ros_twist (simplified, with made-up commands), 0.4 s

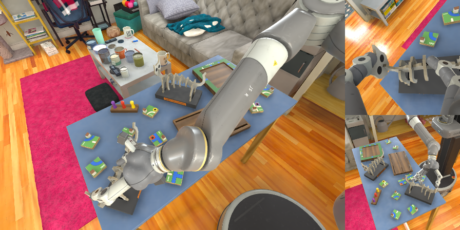R 493 540 174, 42 71 -56, 65 -67 -36, 94, tips 0 -60 176, 30 125 157, 0 57 178, -30 125 157. Camera 255 455 638, 56 -29 -77, -50 -86 -4

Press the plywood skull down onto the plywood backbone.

twist: {linear: {x: 0.001, y: -0.001, z: 0.031}, angular: {x: 0.07, y: 0.06, z: 0.01}}
gripper: {position: 0.112}
thumb: {thumb_x: 0.000, thumb_y: -0.013, thumb_z: 0.000}
index: {index_x: 0.000, index_y: 0.000, index_z: 0.000}
middle: {middle_x: 0.000, middle_y: 0.008, middle_z: 0.000}
ring: {ring_x: 0.000, ring_y: 0.000, ring_z: 0.000}
